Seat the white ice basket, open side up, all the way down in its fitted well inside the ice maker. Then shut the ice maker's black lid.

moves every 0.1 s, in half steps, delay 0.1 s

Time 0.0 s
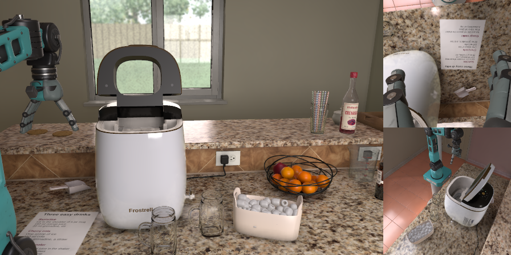C514 R408553461500600500400500491106t500436622i519562623m500562623r481562623

hold
R507500505500506500500
R516498515500514500500
R528498526500524500500
R536498535501532499500
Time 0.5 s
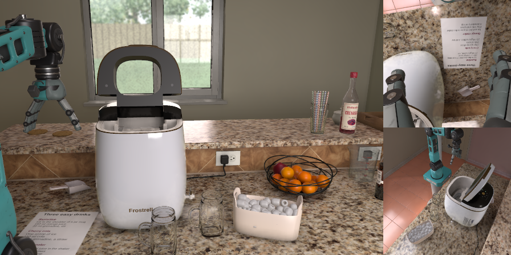C514 R410553463500600500400500498106t500436622i519562623m500562623r481562623

R543498539503536500500
R544496541503538500500
R542496541500538500500
R543498539500538500500
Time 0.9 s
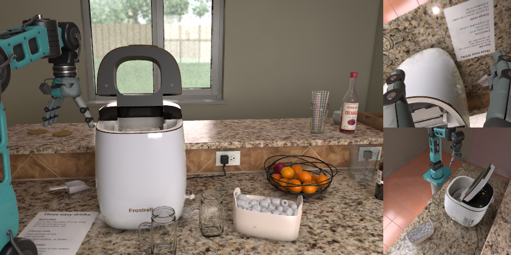C514 R419552471500600501403500524106t500436622i519562623m500562623r481562623

R544498541503538500500
R543496539503538500500
R543498539501538499500
R544498541501538499500
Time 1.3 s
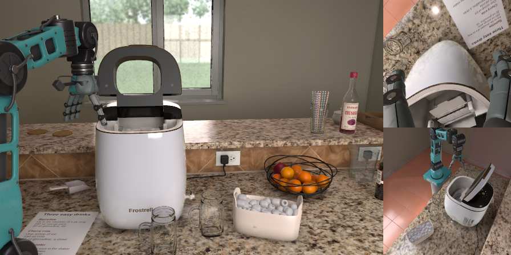C514 R429551481500600502415499553106t500436622i519562623m500562623r481562623

R543498539503536500500
R542496541501536501500
R542496541501538501500
R544498541501538499500
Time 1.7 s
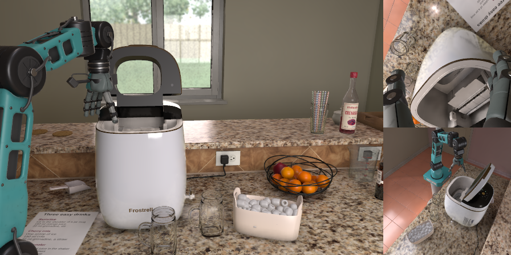C514 R437551488500600502430498572106t500436622i519562623m500562623r481562623

R543498539501538499500
R543498539503536500500
R542498541503536500500
R543496539501538501500
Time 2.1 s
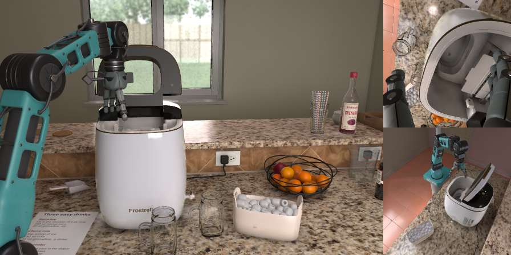C514 R446550497501600504452497588106t500436622i519562623m500562623r481562623

R544496541501538501500
R543496542503538500500
R538498536501534499500
R531500529500526500500
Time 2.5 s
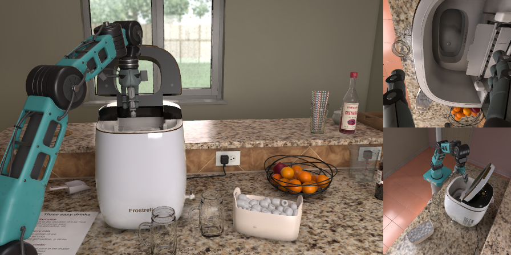C514 R456549506502600504481496598106t500436622i519562623m500562623r481562623

R520500517501516501500
R509500508501508501500
hold
hold
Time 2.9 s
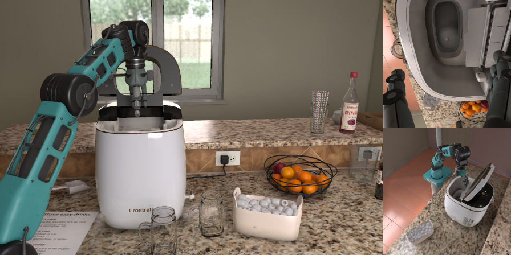C514 R458549508502600505489495599106t500436622i519562623m500562623r481562623

hold
Rt500506503i500497502m500497502r500497502
Rt500528508i500483506m500483506r500483506
Rt500557507i500464509m500464509r500464509
Rt500579494i500454506m500454506r500454506
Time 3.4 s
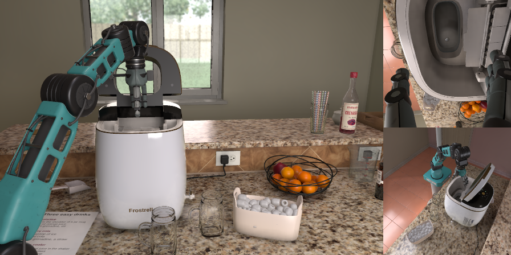C514 R458549508502600505488495599094t500447626i519555627m500555627r481555627

Rt500576483i500458502m500458502r500458502
hold
Ri500493500m500493500r500493500
Rt500513492i500496499r500496499
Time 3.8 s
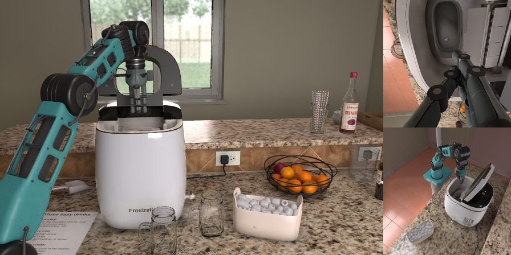C514 R458549508502600505488495599000t500514622i519512631m500522632r481512631

Rt500507494i500494493m500482492r500494493
Rt500493500i500490478m500477477r500490478
Rt500487500i500498465m500484463r500498465
Rt500486500i500505469m500489465r500505469
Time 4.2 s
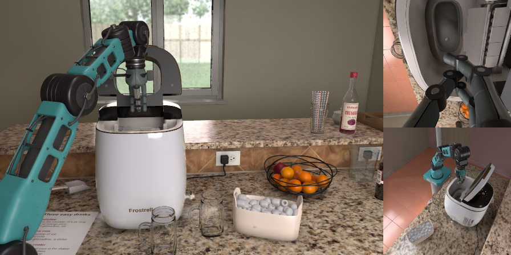C514 R458549508502600505488495599000t500514621i519501619m500521626r481501619

Ri500509479m500489472r500509479
Rt500494499m500496484
Rt500494500m500501494
Rt500497499
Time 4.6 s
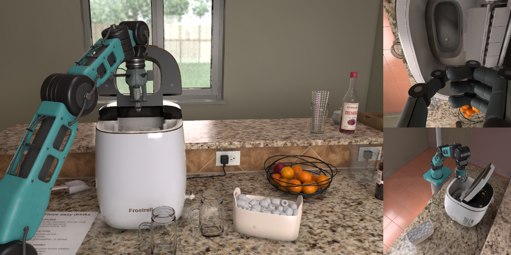C514 R458549508502600505488495599000t500502621i519508592m500510594r481508592

R500508503501500499500t500498500i500501499m500500498r500501499
R501522504506500498500t500501500
R501544507512502495500t500500501m500499499
R502566509519502491500
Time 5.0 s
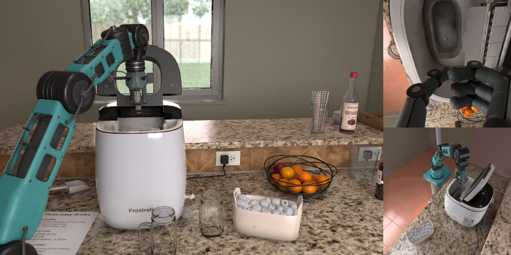C514 R458552509503600508488493599000t500500620i519509591m500511592r481509591

R504582510522502489500t500500501m500499499
R504588510525502489500t500500501m500499499
R502584511522502491500
R499574511517502493500
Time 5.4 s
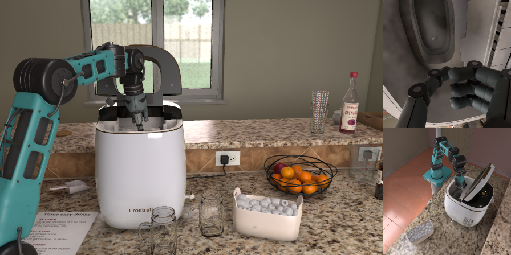C514 R459570512510597523489478597000t500500621i519509591m500510591r481509591

R499558517513500494500
R497538521510500496500
R497520527507500499500
R497506532
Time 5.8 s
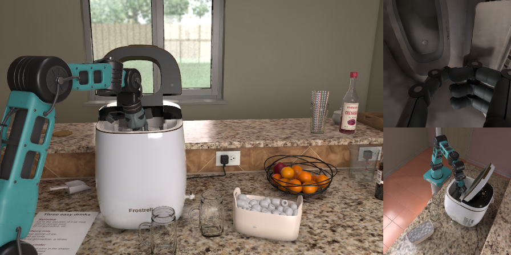C514 R459580516514594531489470595000t500500622i519509591m500510591r481509591

R498492525506500500500
R498478510511502498500
R500468500519502497500
R499468501523502499500
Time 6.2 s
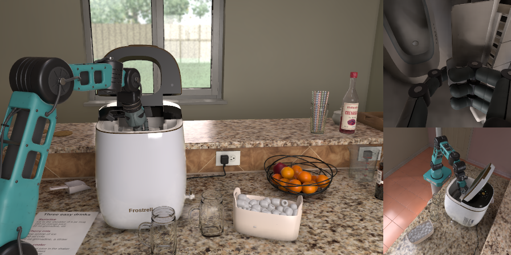C514 R458578520515592537489465593000t500500622i519509591m500510591r481509591

R501470504527502497500
R498472507531502499500
R498478513533502501500
R497488518535502501500
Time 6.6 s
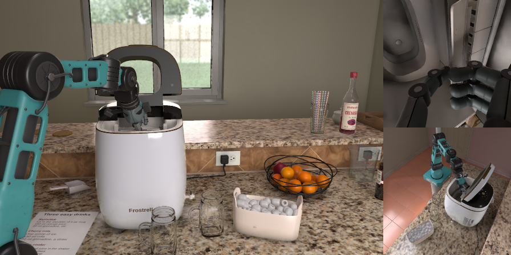C514 R458572521516582554490447584000t500500622i519509591m500510591r481509591

R496498520533502501500
R497504518525502502500t500501500
R499508517517502501500
R499512514510502499500
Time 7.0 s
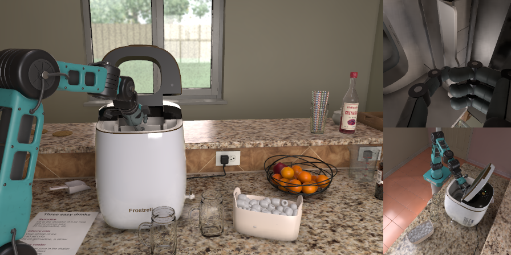C514 R458571526516570570492430571000t500500622i519509591m500510591r481509591

R498510510
R498504504503500500500
hold
hold
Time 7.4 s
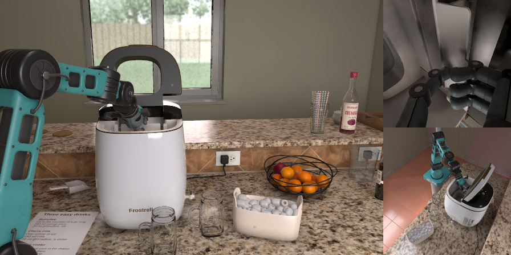C514 R457572527517567572492428569000t500500622i519510591m500510591r481509591

Ri500499500
R502494493496500498500
R503484482493500498500t500500499
R503470470489502497500
R505460461483502496500
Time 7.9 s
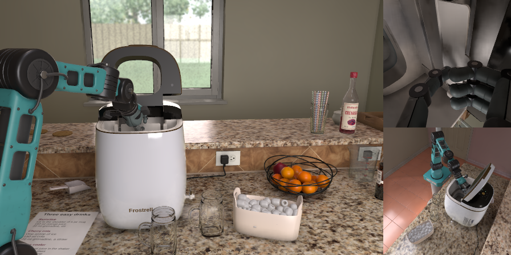C514 R458570525518569570492430571000t500500622i519509591m500510591r481509591

R507446454479502495500
R514436447473504494500t500500501
R525432443469502493500
R537440446468502494500
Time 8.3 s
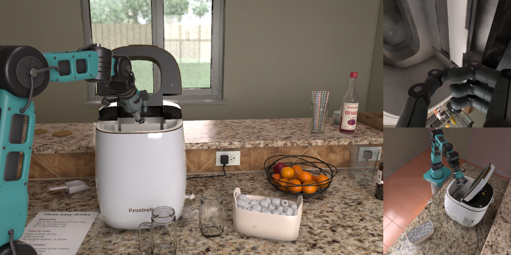C514 R460558514522579558491443582000t500500622i519509591m500510591r481509591

R550450448470500497500
R554460455473500500500
R547472466479500500500
R531484481487500501500
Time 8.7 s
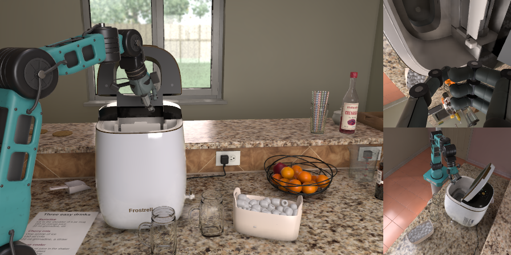C514 R470548504524588541489461591000t500500622i519509591m500510591r481509591

R515492490
R504498496497500500500
hold
hold
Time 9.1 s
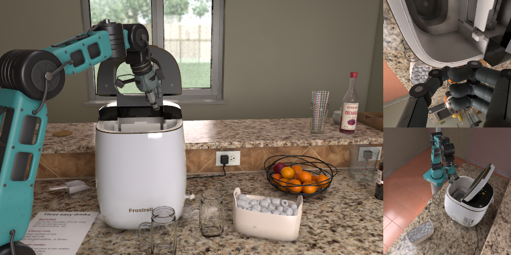C514 R473547502524590537489465593000t500500622i519509591m500510591r481509591

Rt500499500i500501501m500500501r500500501
Rt500485505i500507512m500506512r500506512
Rt500453505i500532528m500531528r500531528
Rt500425492i500565522m500564523r500565522
Rt500422477i500572504m500572504r500575501
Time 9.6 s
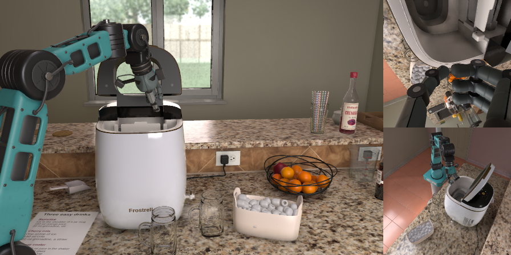C514 R473547502524590537489465593012t500489626i519516603m500515603r481515603

Rt500442474i500559484m500559484r500558486
Rt500466476
Rt500481483m500513488
Rr500505495
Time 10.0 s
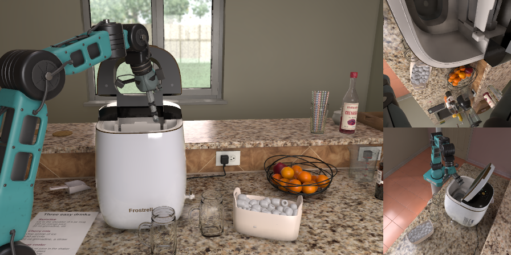C514 R473547502524590537489465593106t500417609i519589606m500589606r481588606

R503500500t500497497i500498502m500498502r500498502
R517502501501508501500t500505505i500493507m500493506r500493506
R535504501502516506500t500510509i500489509m500491507r500488509
R555508499504526507500t500511509i500488509m500492505r500488509
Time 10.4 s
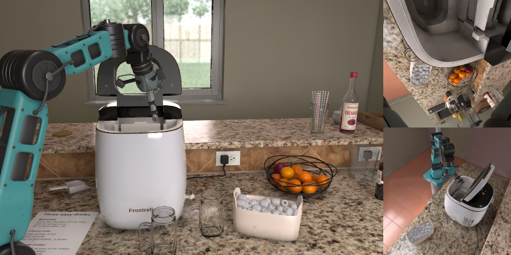C514 R475547502524590537491464593106t500409601i519590604m500589606r481589605

R569510500505534509500t500509507i500489507r500488508
R575510500506536510500t500506505i500490506r500489507
R578510500506536510500t500505504i500490506m500497501r500490506
R577512499506536510500t500507505i500490507m500494504r500490506
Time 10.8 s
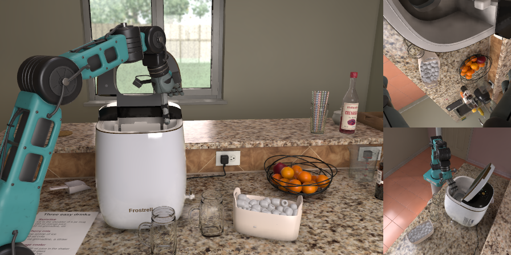C514 R488549502526590534514461591106t500420610i519577614m500580612r481575615

R574514499506538510500t500509507i500489507m500490507r500490506
R567516497506538510500t500510507i500490506m500488508r500490505
R561520499506536510500t500511507i500489504m500488508r500490503
R555524499506536510500t500512505i500489501m500488505r500490501
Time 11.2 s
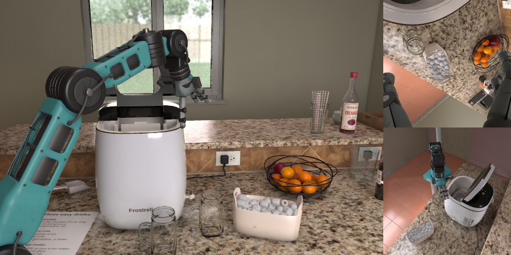C514 R503551502528591531541460582106t500427616i519566622m500572618r481564622

R552526499505536512500t500512503i500489500m500488503r500489500
R546530497505536512500t500510502i500489500m500488502r500489500
R543534497505536512500t500505501i500490500m500490501r500489500
R534534496503536513500t500504500i500489500m500490500r500489500
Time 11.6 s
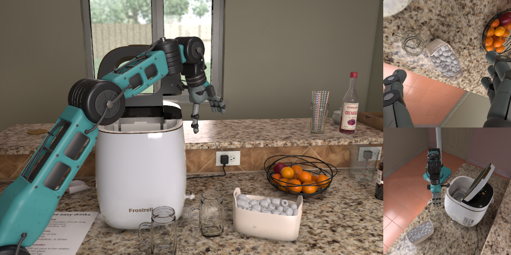C514 R514557501527592527564461566103t500440621i519552623m500557623r481551623

R533540498503536516500t500506500i500488500m500490500r500489500
R526542496505536514500t500509500i500488500m500489500r500488500
R522544494503536513500t500511500i500488500m500489500r500488500
R519546494502536514500t500511500i500488500m500489500r500488500
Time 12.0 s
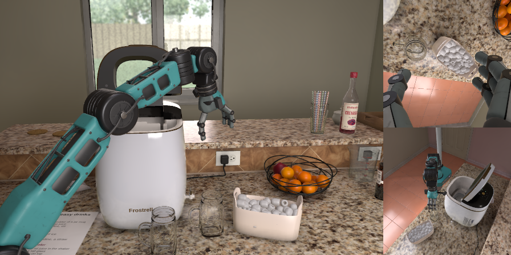C514 R521565501525594523583467545085t500446622i519539623m500546623r481539623

R517548495502536514500t500511500i500488500m500489500r500488500
R519548494502536514500t500511500i500488500m500489500r500489500
R514546495501536513500t500511500i500495500m500488500r500495500
R517550495501536513500t500511500i500495500m500488500r500496500
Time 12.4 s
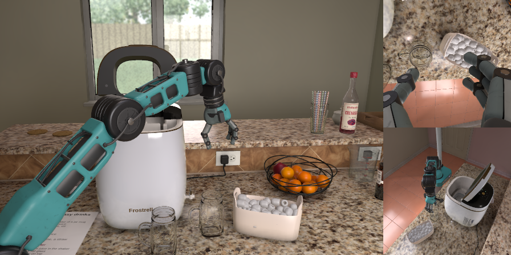C514 R525575500520596518595476521062t500457622i519526623m500533623r481525623

R517552498501536513500t500511500m500495500r500498500
R521562500501538513500t500510500m500495500
R524570506501536510500t500511500m500497500
R528582510501534507500t500503499i500498499m500497499r500498499
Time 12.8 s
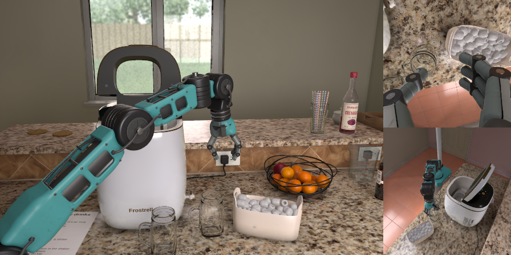C514 R528586499515598513599485495041t500468622i519521623m500524624r481522623

R530588516502532506500t500511497i500494498m500492498r500493498
R525572516503522503500t500503500i500499500m500499500r500499500
R515546511501512501500t500503499m500499500r500499500
R507522507t500510497i500497499m500496499r500497499
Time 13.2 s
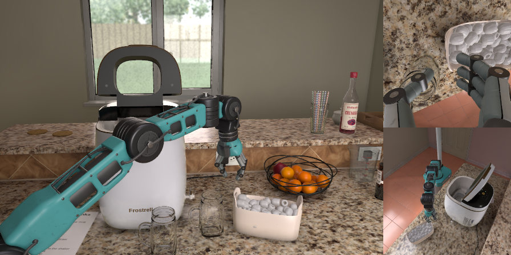C514 R534603502514598511596490473027t500476621i519518622m500518622r481518622

R503508503t500501500i500502500m500502500r500502500
hold
Ri500503501r500504501
R500502500t500498501
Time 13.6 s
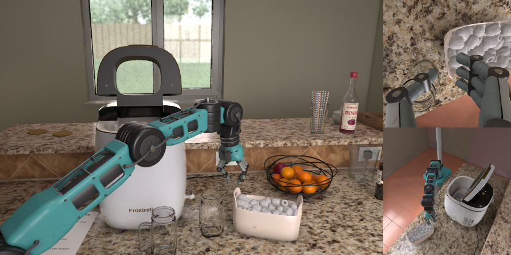C514 R535606503514598511595490472025t500480621i519519622m500519623r481519622

R501512499499500501500
R503524497498500504500
R504532499498500504500
R503534497497500503500t500501500i500498500m500499500r500499500
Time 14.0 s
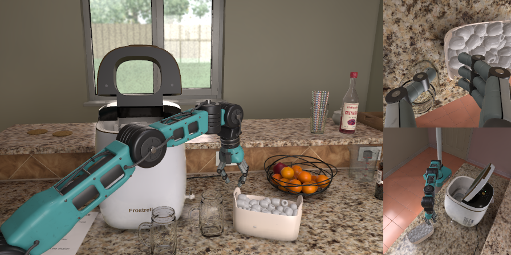C514 R535608502512599510595491472028t500478621i519521623m500521623r481521623

R501534499497500503500t500504500i500495500m500496500r500496500
R501530499497500503500
R501524499497500503500t500504500i500495500m500496500r500496500
R500520500497500503500t500504500i500495500m500496500r500496500
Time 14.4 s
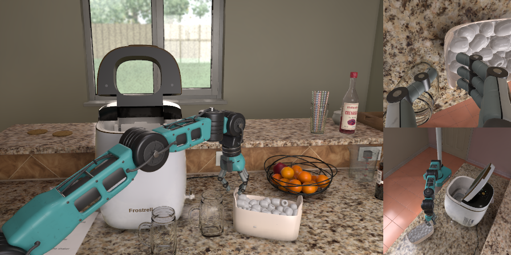C514 R536615502510599509596492472024t500480621i519517623m500518623r481518623

R500512500t500504500i500495500m500496500r500496500
Rt500504500i500495500m500496500r500496500
Rt500504500i500495500m500496500r500496500
Rt500504500i500495500m500496500r500496500
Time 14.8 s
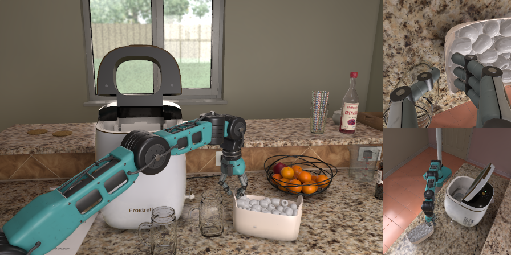C514 R536618502509599507596493472016t500484621i519512623m500514623r481514623

Rt500504500i500495500m500496500r500496500
Rt500504500i500497500m500496500r500495500
Rt500504500i500500499m500496500r500495500
Rt500504500i500500499m500496500r500495500
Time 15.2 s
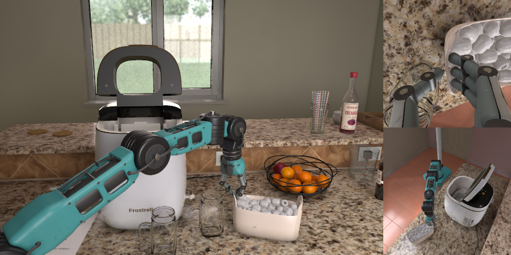C514 R536618502509599507596493472007t500488621i519509624m500510623r481510623

Rt500504500m500496500r500499500
Rt500504500m500496500r500501500
Rt500501500m500500499r500498499
Rt500510495i500494498m500495498r500492497
Rt500519489i500489495m500489495r500486494
Rt500525483i500485493m500485493r500483492
hold
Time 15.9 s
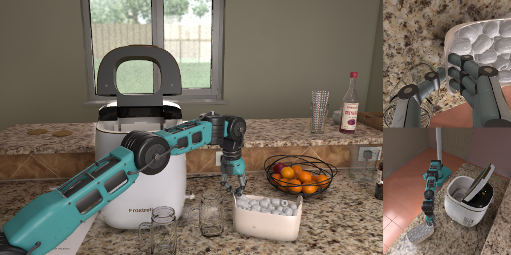C514 R536618502509599507596493472000t500493621i519507622m500506623r481507623

Rr500484492
hold
Rt500523485
hold
R503498495500498500500
R504498486500494500500
R506496473500486500500
R509496462497480500500
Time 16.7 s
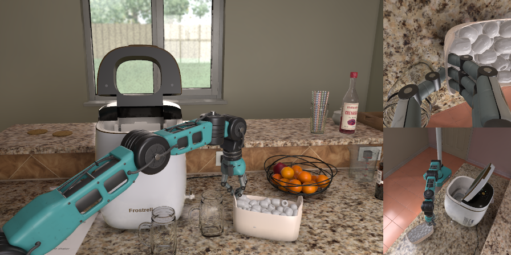C514 R536618501509599507596493474000t500493621i519507622m500505623r481507623

R511494453496474498500
R509494450496470498500
R509494447496470498500
R509496450496470498500
